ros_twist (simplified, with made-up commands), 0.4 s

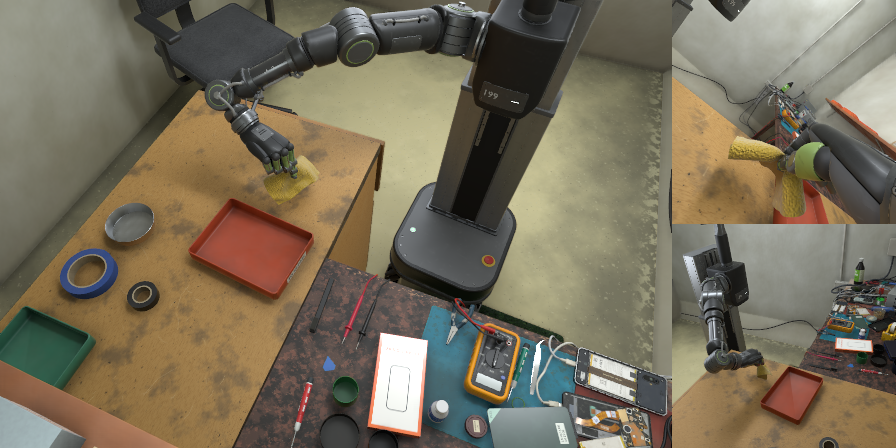R 477 -379 99, 15 31 -94, 14 93 33, 0, tips 17 55 109, 18 70 113, 6 51 62, -12 47 55, -26 46 51. Camera 1042 48 924, -49 -26 -83, -46 89 0

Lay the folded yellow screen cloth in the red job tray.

twist: {linear: {x: 0.067, y: -0.009, z: 0.020}, angular: {x: 0.10, y: -0.05, z: -0.65}}
gripper: {position: 0.000}
thumb: {thumb_x: 0.000, thumb_y: 0.000, thumb_z: 0.000}
index: {index_x: 0.000, index_y: 0.000, index_z: 0.000}
middle: {middle_x: 0.000, middle_y: 0.000, middle_z: 0.000}
ring: {ring_x: 0.000, ring_y: 0.000, ring_z: 0.000}
little: {little_x: 0.000, little_y: 0.000, little_z: 0.000}
